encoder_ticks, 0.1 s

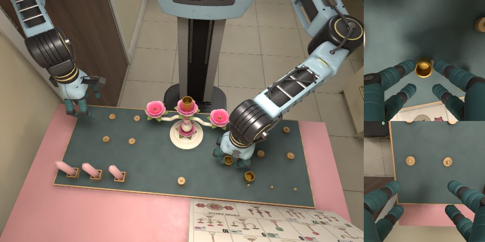R joints 84 72 -84 109 -92 90 -145, 446 -326 142, 0 0 -100, 100 4 0, 58, tips 19 -37 131, 19 37 131, -19 37 131, -19 -37 131. L joints 80 25 -88 73 81 -85 -56, 551 115 78, 0 0 -100, 25 97 0, 22, tips 18 19 131, 19 -19 131, -19 -19 131, -19 19 131. Torso joints 684. Base. Camera 783 -6 696, -48 -5 -87, -9 100 -1
3000,2862,1090,3287,1000,3074,400,58,19,-37,131,19,37,131,-19,37,131,-19,-37,131,2955,2327,1052,2881,2972,1076,1412,22,18,19,131,19,-19,131,-19,-19,131,-19,19,131,684,0,0,2048

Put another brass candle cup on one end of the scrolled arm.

3000,2862,1090,3287,1000,3074,399,59,19,-38,131,19,38,131,-19,37,131,-19,-38,131,2938,2318,1045,2865,2961,1095,1407,22,18,19,131,19,-19,131,-19,-19,131,-19,19,131,684,0,0,2048
